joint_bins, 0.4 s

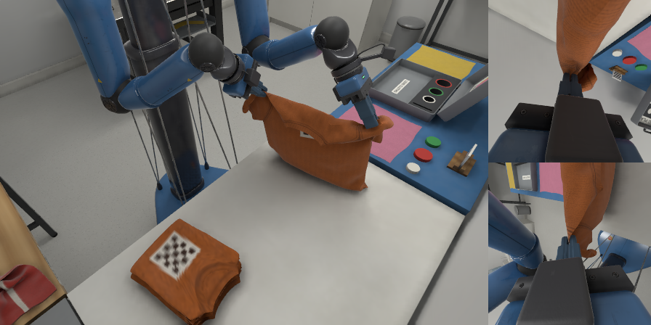R joints -26 -9 138 36 -99 25, 325 45 276, 9 69 -72, 31 -71 -63, 4. L joints -13 10 116 -9 -84 -154, 602 137 276, 68 1 -73, -21 96 -18, 3. Torso joints 769. Base. Camera 761 -463 738, -47 47 -75, 72 70 0

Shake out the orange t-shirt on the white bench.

139 118 121 122 127 117 16 113 128 107 125 146 137 0 128 128 128 128
